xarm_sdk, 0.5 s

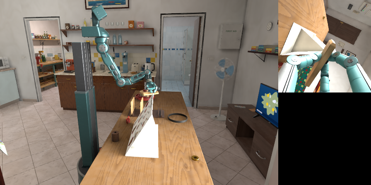R 531 -128 226, 22 -94 -26, -5 -28 96, 11, tips 0 -16 151, 11 6 152, -11 7 152. Base. Camera 530 -1554 635, -8 96 -28, 100 8 0
arm.set_servo_cartesian([530.7, -127.9, 226.4, 105.2, -6.1, 11.6])
arm.set_gripper_position(62)
arm.move_thumb(0.0, -16.0, 151.4)
arm.move_index(10.5, 6.1, 152.3)
arm.move_middle(-11.3, 6.5, 151.6)
base.move(0.0, 0.0, 0.0)

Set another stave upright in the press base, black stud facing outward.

arm.set_servo_cartesian([542.4, -89.4, 252.3, 85.6, 35.8, 36.9])
arm.set_gripper_position(194)
arm.move_thumb(0.0, 15.6, 129.8)
arm.move_index(-28.3, -15.9, 115.4)
arm.move_middle(24.6, -14.4, 117.7)
